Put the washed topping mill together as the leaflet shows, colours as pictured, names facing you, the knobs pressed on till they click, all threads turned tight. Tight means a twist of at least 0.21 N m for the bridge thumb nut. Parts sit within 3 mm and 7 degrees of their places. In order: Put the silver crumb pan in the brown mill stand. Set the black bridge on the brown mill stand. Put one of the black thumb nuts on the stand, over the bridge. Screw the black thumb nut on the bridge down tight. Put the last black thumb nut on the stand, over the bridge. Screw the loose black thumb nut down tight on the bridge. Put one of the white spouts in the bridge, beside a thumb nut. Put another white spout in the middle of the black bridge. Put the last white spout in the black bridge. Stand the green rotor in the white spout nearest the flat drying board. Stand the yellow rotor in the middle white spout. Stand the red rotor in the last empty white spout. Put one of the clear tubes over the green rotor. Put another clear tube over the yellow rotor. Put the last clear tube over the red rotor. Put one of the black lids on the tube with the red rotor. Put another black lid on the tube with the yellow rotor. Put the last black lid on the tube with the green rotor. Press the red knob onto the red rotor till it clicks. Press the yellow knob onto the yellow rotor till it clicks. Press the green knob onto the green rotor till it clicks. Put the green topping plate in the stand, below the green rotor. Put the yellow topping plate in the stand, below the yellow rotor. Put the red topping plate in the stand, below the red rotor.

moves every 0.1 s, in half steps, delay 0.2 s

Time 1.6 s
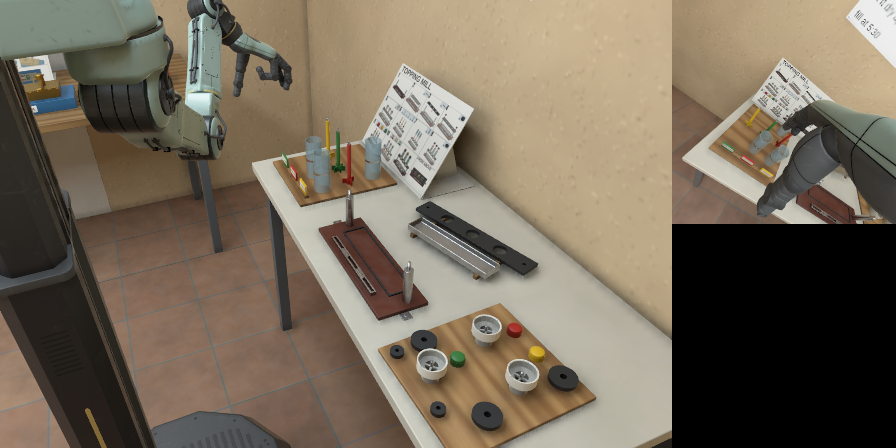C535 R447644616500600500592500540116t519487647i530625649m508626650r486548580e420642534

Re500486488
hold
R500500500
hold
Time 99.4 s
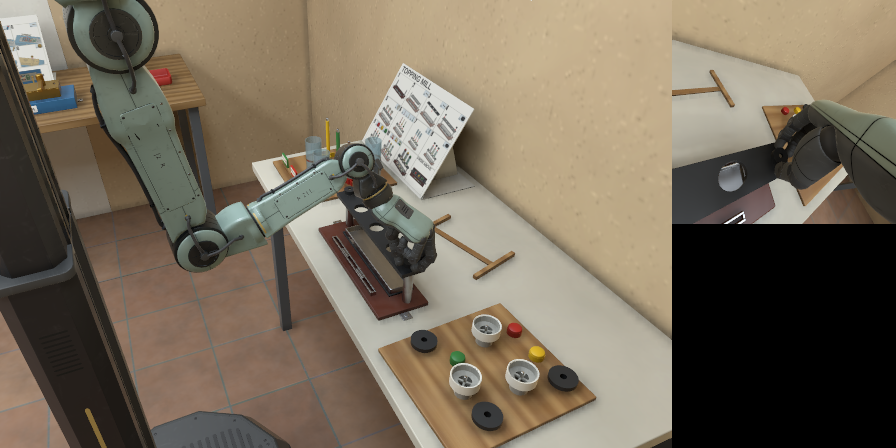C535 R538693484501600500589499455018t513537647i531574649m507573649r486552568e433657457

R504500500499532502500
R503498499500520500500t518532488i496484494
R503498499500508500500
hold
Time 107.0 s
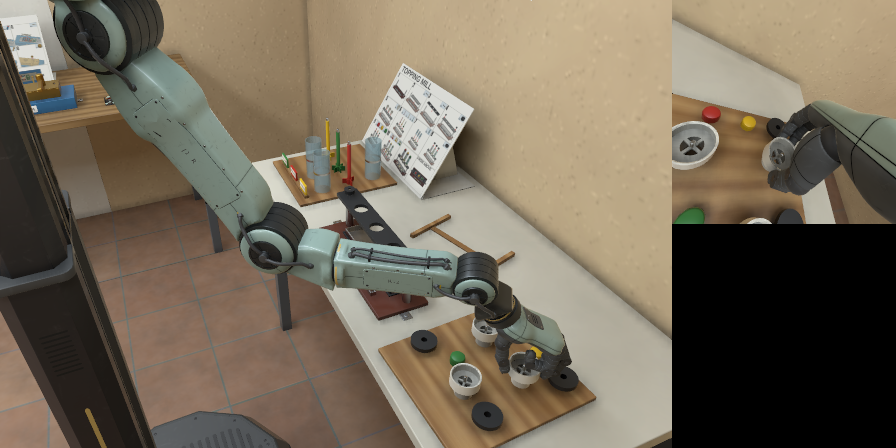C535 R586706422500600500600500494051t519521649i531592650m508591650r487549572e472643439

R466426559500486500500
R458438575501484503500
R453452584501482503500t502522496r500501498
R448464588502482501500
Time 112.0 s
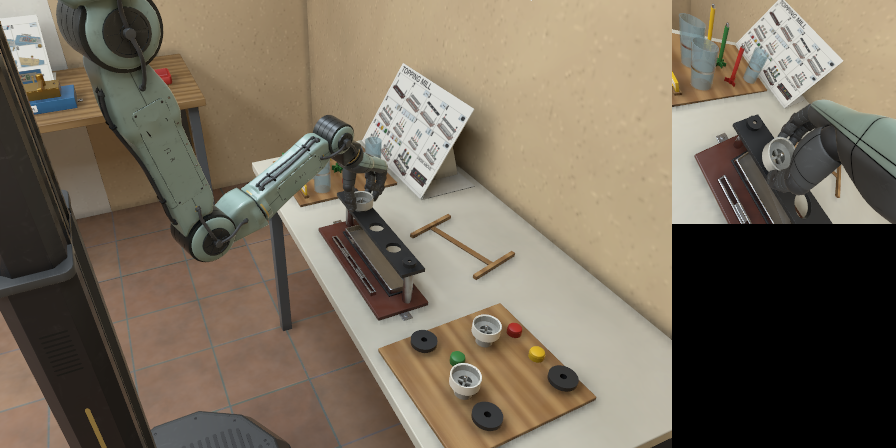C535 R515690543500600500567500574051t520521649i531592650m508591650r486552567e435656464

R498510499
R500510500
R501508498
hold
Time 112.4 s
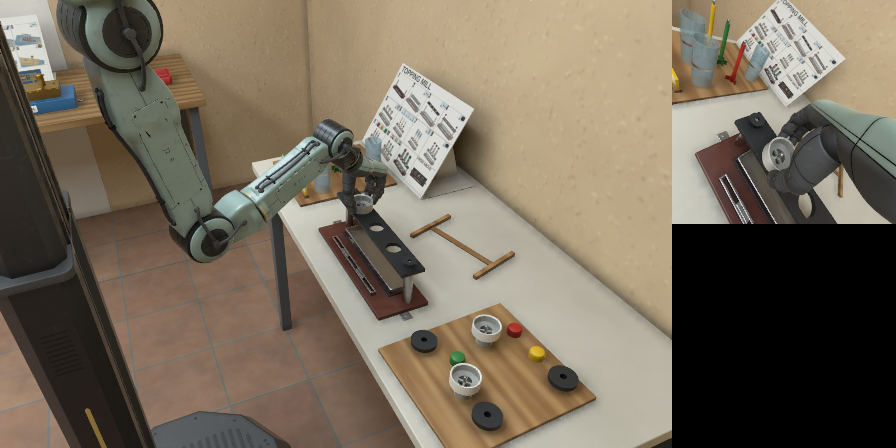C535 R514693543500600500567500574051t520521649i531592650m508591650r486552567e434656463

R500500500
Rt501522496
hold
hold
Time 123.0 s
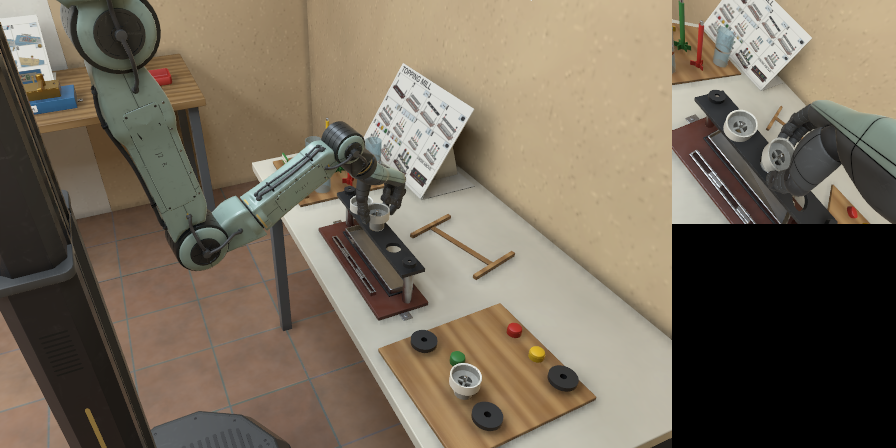C535 R523686522500600500577500563051t521520648i531590650m509589650r486551567e433657459

R500510500
R500510500
R500512500t501523496
R500512500
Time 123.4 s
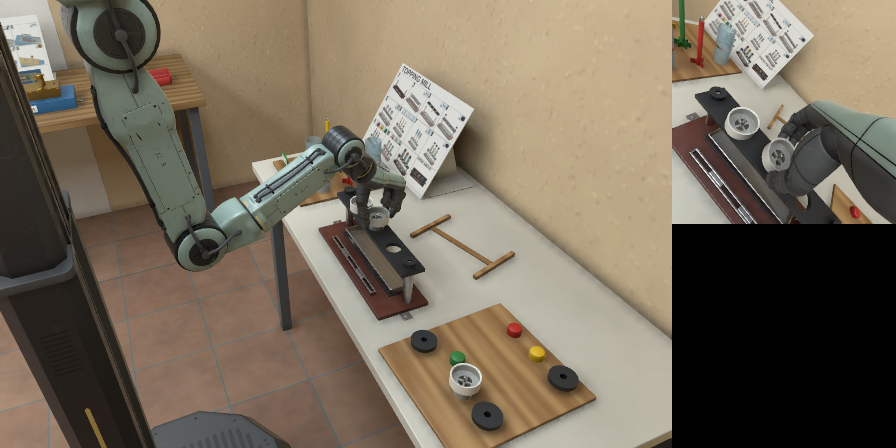C535 R523688522500600500577500563051t521520648i531590650m509589650r486551567e432657458

R500512500
R500510500
R500510500
R500510500
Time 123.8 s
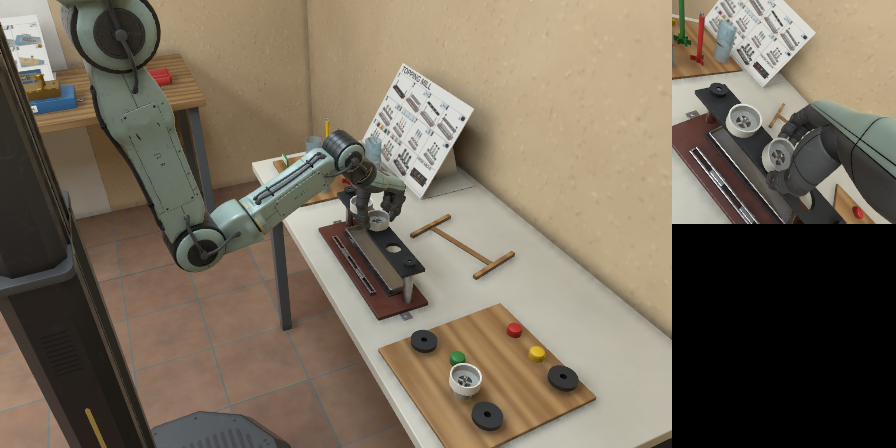C535 R523691522500600500577500563051t521520648i531590650m509589650r486551567e431657458

R500512500
R500510500
hold
R500500500
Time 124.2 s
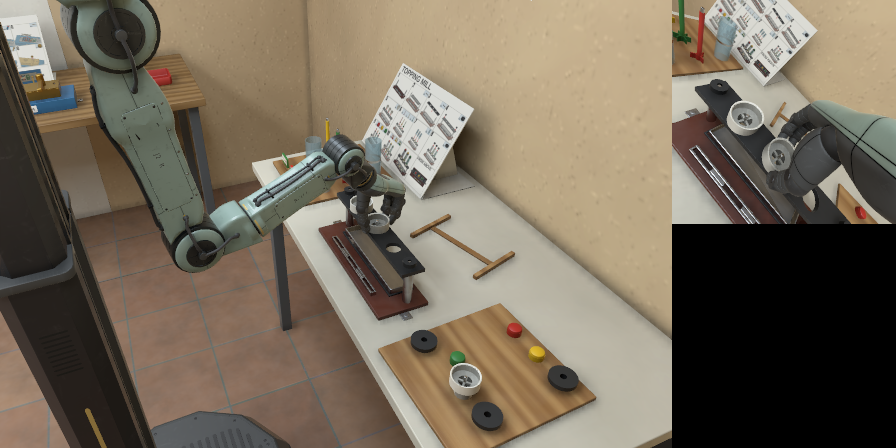C535 R523694522500600500577500563051t521520648i531590650m509589650r486551567e431657458

hold
hold
hold
hold
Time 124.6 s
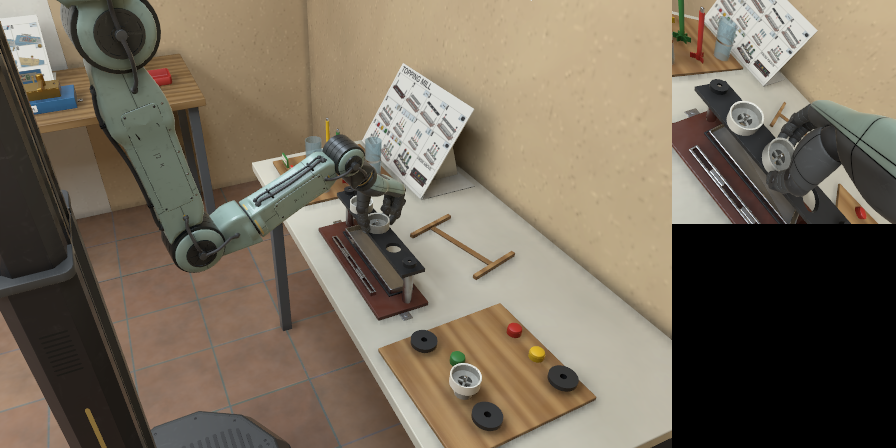C535 R523693522500600500577500563051t521520648i531590650m509589650r486551567e431657458

hold
Rt500513498i499494499m500494498
Rt500501500i500499500m500499500
Rt500499500i500501500m500501500
hold
Rt500499500i500501500m500501500
Ri500501500m500501500
Rt500496500i500504500m500504500
Rm500504500
Rr500499501
Rt500501500m500503500r500498506
Rt499502500r500498509
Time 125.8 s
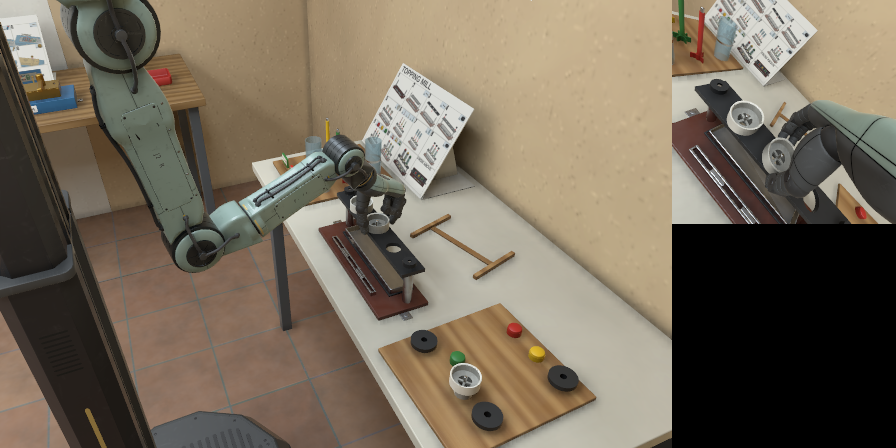C535 R523694522500600500577500563061t520515649i531595650m509594650r486551567e431657458

Rr500498509
Rr500499506
Rr500500504
hold
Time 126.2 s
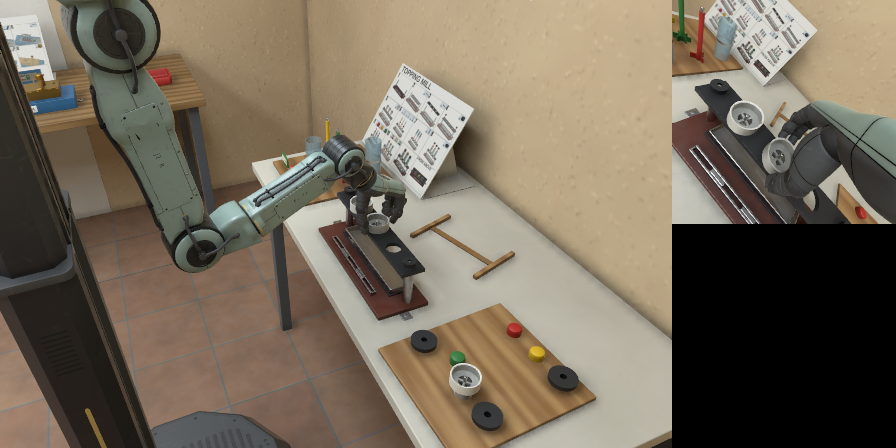C535 R523694522500600500577500563062t520515649i531596650m509596650r487549574e431657458

R499490497t500497500i499503500m500503500
R499472497
R504458489500502500500
R512452468500506500500i500501500
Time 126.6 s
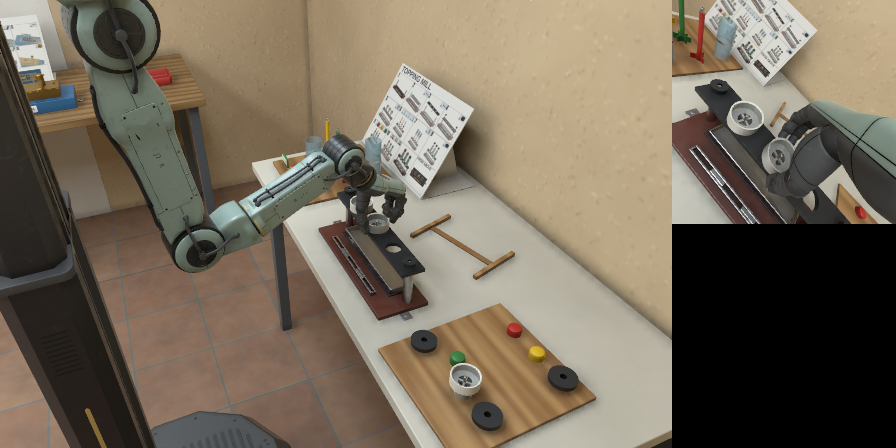C535 R523693522500600500577500563062t520516649i531596650m509597650r487549579e431657458

R521460440500512500500
R529478419500516500500
R531494407499520502500
R532504405499520502500
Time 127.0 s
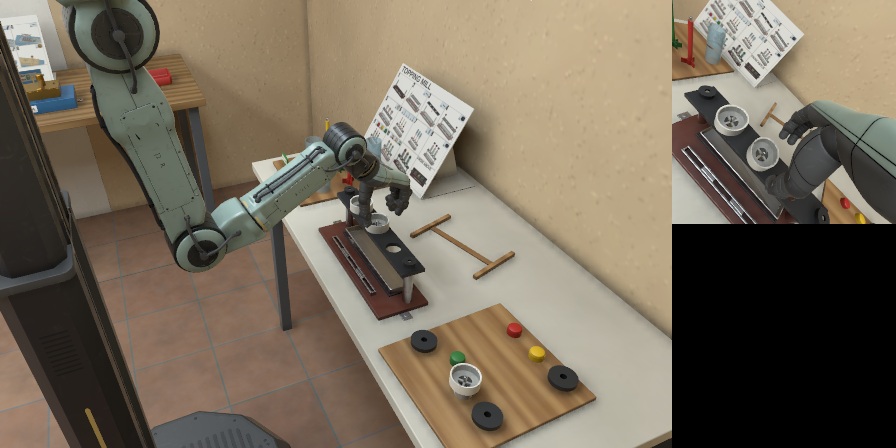C535 R526683515501600500580499559067t520513649i530599650m509599650r487549579e432657457

R532510405497520501500
R532512405498520499500
R532510405498520499500
R532510405498520499500
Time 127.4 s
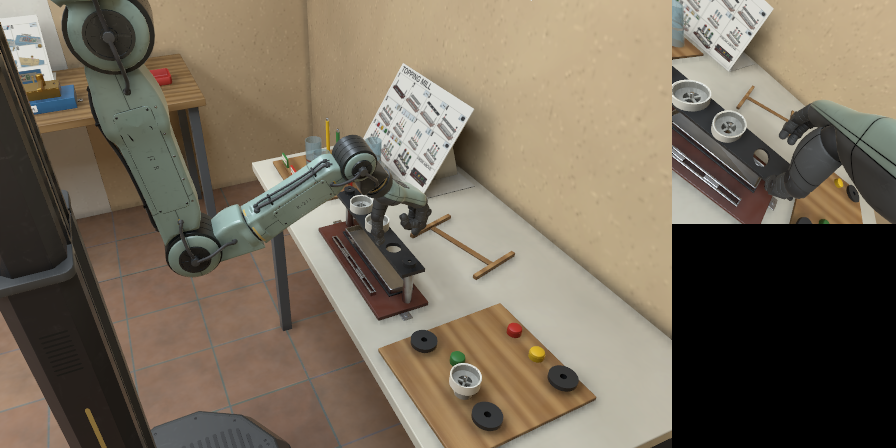C535 R533684495500600501588500547067t520513649i531599650m509599650r487549579e431657454

R532510405498522499500
R532510405497522501500
R532510405497520501500
R533510404498520499500
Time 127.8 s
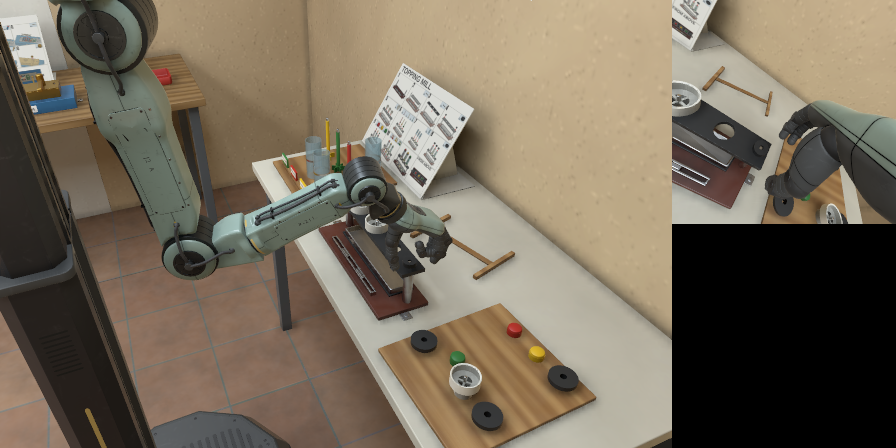C535 R540686474500600501594500533067t520513649i531599650m509599650r487549579e432657452

R533510404498520499500
R532508405498520499500
R532510405498520499500
R534512406498520499500
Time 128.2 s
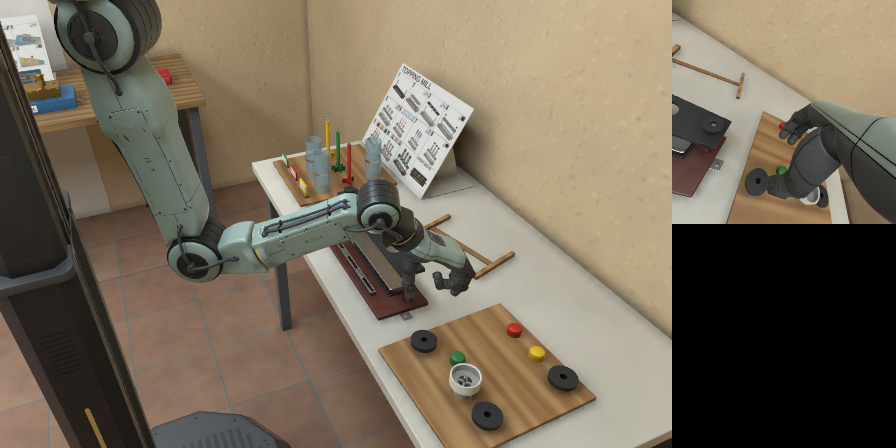C535 R547688453500600501598500518067t520513649i531599650m509599650r487549579e437656450

R533518408498520499500
R530526413498520499500
R526536427497516501500
R517548452497510501500
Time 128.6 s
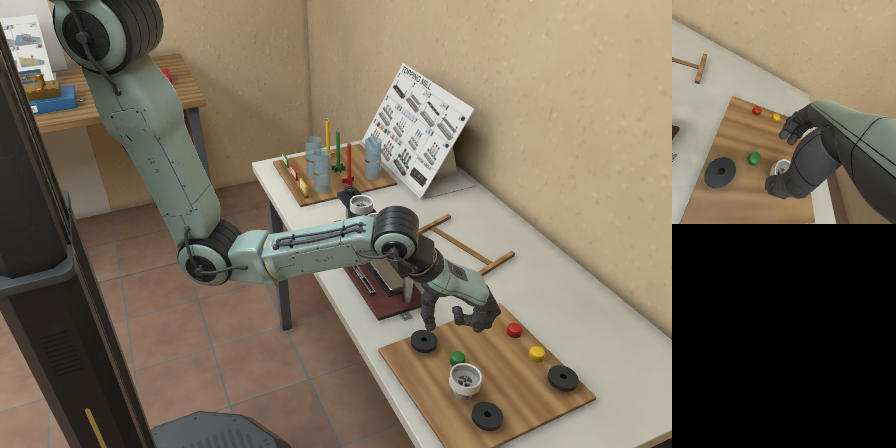C535 R554691432500600501600500503067t520513649i531599650m509599650r487549579e443655445

R510550476498506499500
R502542492
R500526500
R499512502
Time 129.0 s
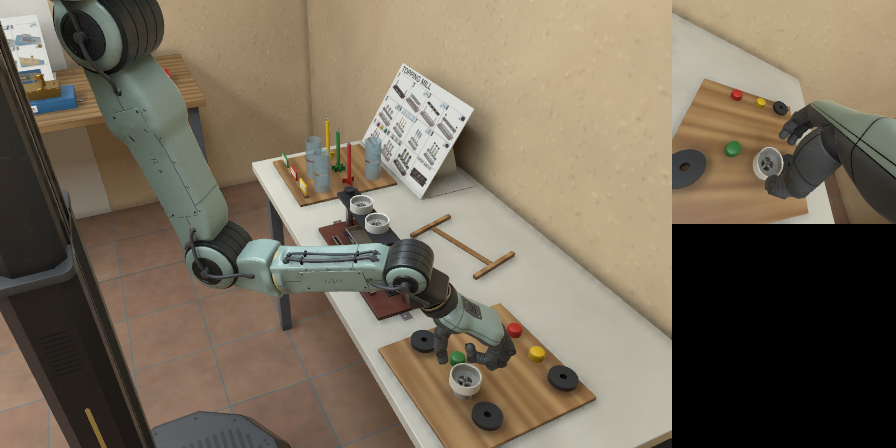C535 R558700420499600501600501494067t520513649i531599650m509599650r487549579e447654442

hold
hold
hold
hold
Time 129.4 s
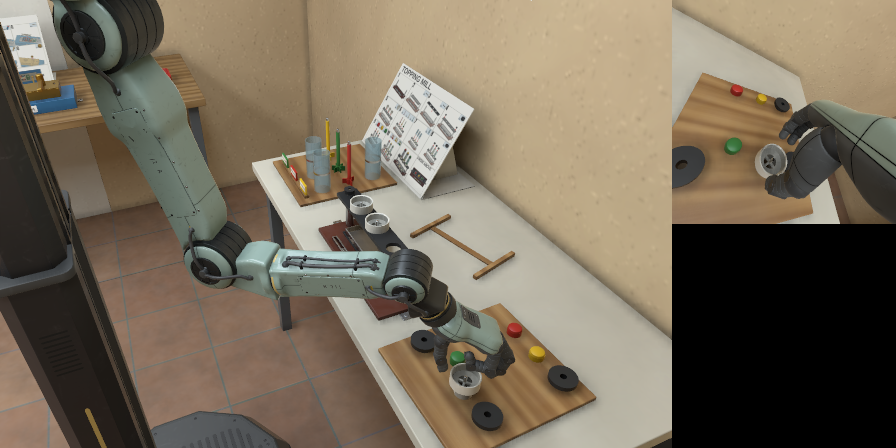C535 R558704420500600500600500494067t520513649i531599650m509599650r487549579e446654443

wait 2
R502520501
R502538501t500502500i500498500m500498500
R502540501t500506500i500495500m500495500
R501532498
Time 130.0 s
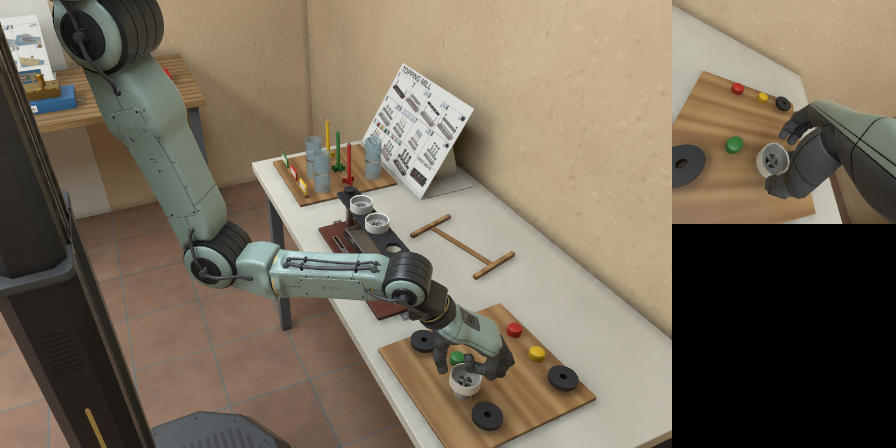C535 R558707420500600500600500494067t520513649i531599650m509599650r487549579e446654443

R500518500t500505500i500495500m500495500
Rt500504500i500495500m500495500
Ri500495500m500495500
Rt500499500i500501500m500495500
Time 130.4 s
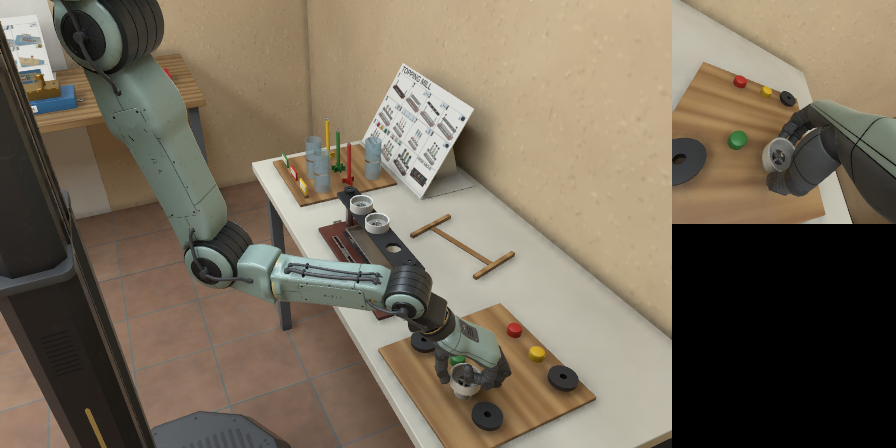C535 R559712420500600500600500494057t520518649i530594650m509595650r487549579e446654443

Rt500503500i500499500m500498500
Rt501512498i500495499m499496498r500500498
Rt501522497i499490499m499492498r500500496
Rt501523496i499490498m499490497
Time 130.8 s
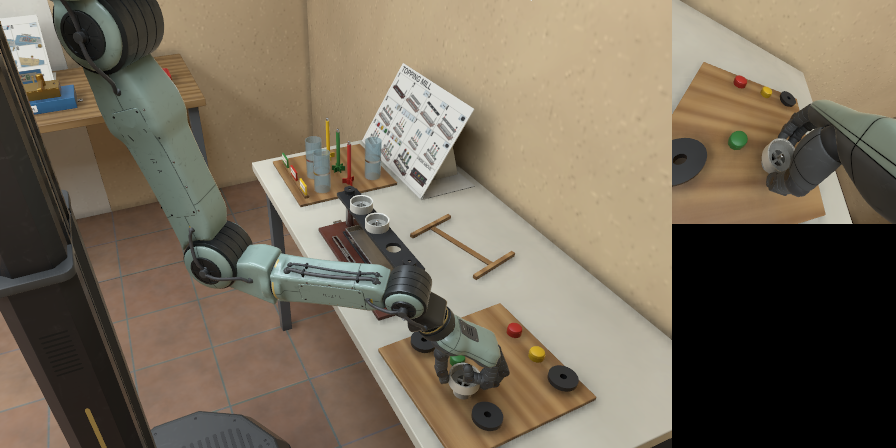C535 R559712420500600500600500494055t520518649i531592650m509591650r487549579e446654443

R500496500t501522496i499488498m500489497r500500497
R500478500m500488497r500500497
R499456502r500500497
R495434513500498500500r500501497
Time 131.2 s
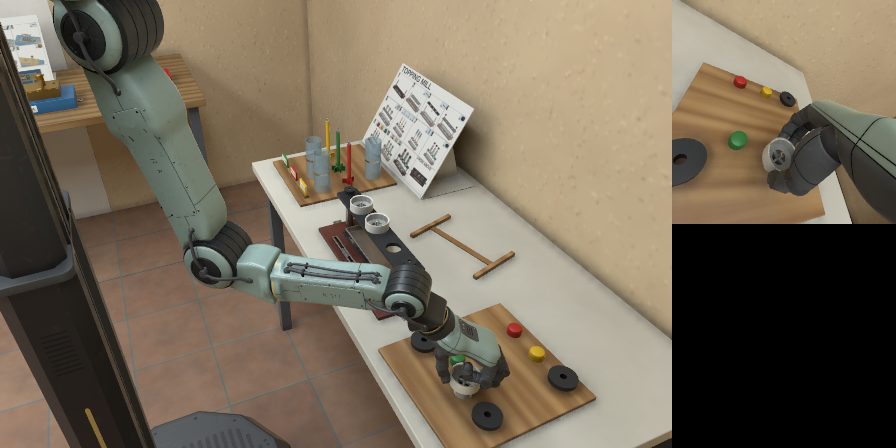C535 R558712420500600500600500494051t519521648i531591650m508590650r487549575e446654443

R489422531500494500500m500489497r500501497
R482422554500488500500
R477430575500484500500r500501497
R472444588502482501500
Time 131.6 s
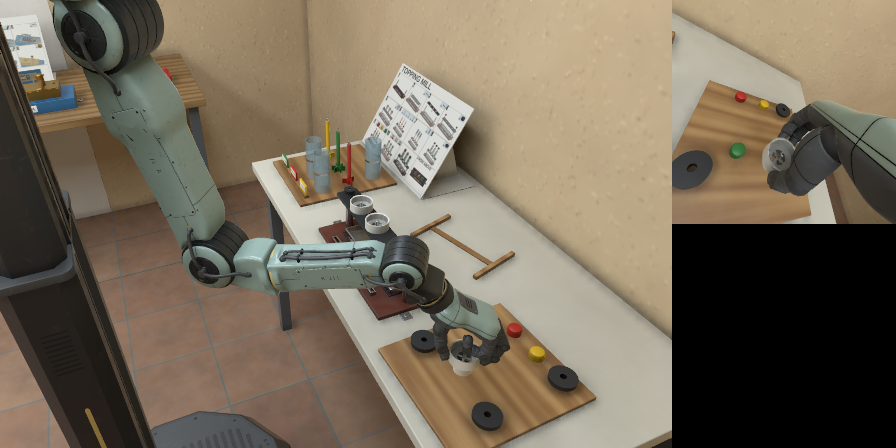C535 R557697425501600500600499497051t519521648i531591650m508590650r487550571e445654444

R469454596501480503500
R467464599501478503500r500501498
R466470601502478501500
R466474601502478501500
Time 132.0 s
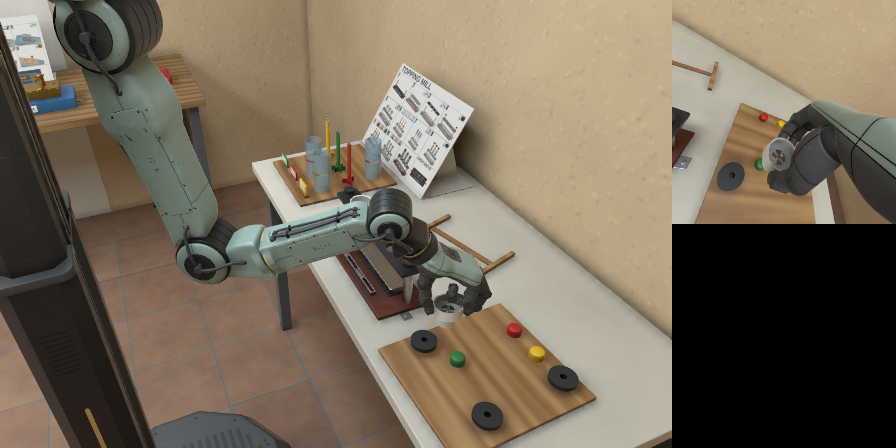C535 R551685444501600499599500511051t519521648i531591650m508590650r486551569e441656448

R465476603502478501500
R467476604502478501500
R468476602502478501500
R465476603502478501500
